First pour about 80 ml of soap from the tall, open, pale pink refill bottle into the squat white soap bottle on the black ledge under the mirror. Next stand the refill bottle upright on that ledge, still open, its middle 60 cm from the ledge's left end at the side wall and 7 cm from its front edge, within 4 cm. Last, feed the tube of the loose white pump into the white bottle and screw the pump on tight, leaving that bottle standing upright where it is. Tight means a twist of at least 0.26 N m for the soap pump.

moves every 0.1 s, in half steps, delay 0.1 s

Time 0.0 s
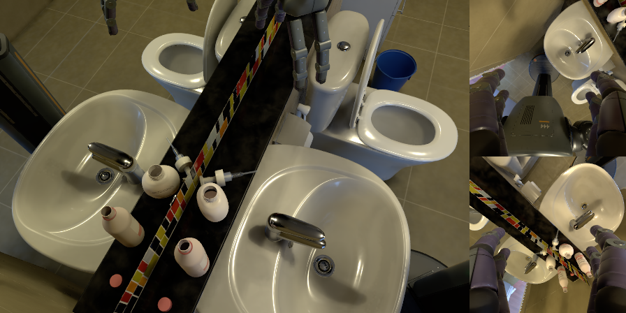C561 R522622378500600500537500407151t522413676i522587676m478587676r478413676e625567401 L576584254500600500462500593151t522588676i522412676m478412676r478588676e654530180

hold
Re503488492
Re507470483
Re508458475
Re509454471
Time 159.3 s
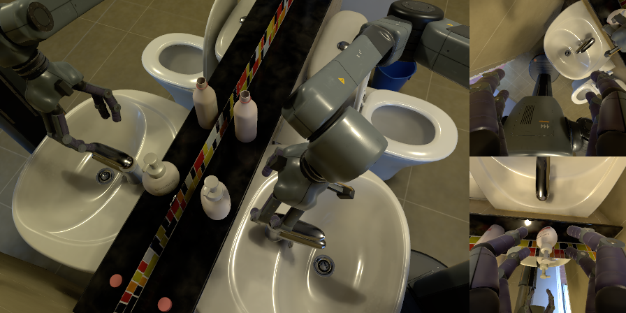C561 R513665319467594512472502404070t522455676i522545676m478545676r478455676e587633398 L576584254500600500463500593151t522588676i522412676m478412676r478588676e654530180

hold
hold
hold
hold
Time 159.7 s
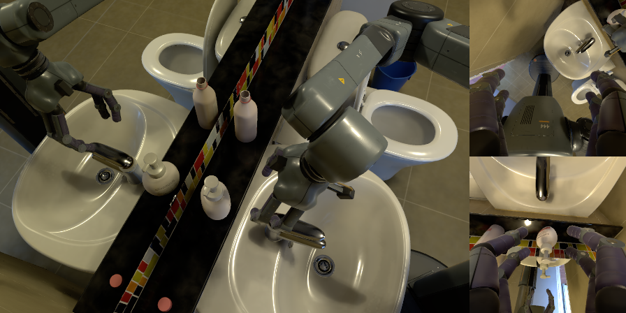C561 R513665319467594512472502404070t522455676i522545676m478545676r478455676e587633398 L576584254500600500463500593151t522588676i522412676m478412676r478588676e654530180

hold
hold
hold
hold
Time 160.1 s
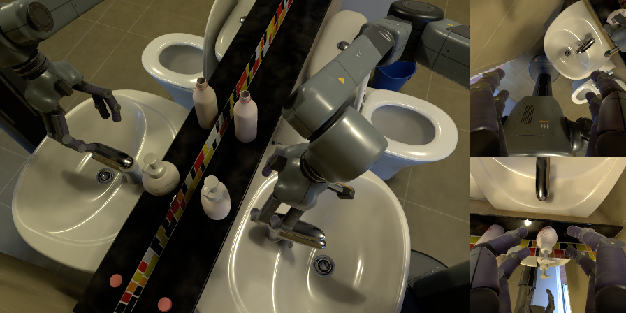C561 R513665319467594512472502404070t522455676i522545676m478545676r478455676e587633398 L576584254500600500463500593151t522588676i522412676m478412676r478588676e654530180

done
